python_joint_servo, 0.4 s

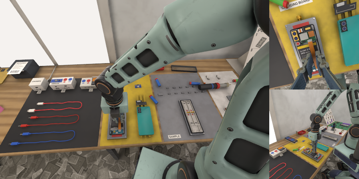R joints -15 17 53 131 -22 40 60, 187 307 52, 0 0 -100, 40 -92 0, 11. Torso joints 219. Base. Camera -10 160 595, 57 20 -79, 33 -94 0
arm.servo_j([-0.256, 0.304, 0.929, 2.289, -0.380, 0.699, 1.050])
arm.gripper.move(0.011)
torso.move(0.219)
base.move(0.000, 0.000, 0.000)

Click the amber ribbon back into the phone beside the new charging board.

arm.servo_j([-0.276, 0.322, 0.910, 2.294, -0.403, 0.683, 1.070])
arm.gripper.move(0.007)
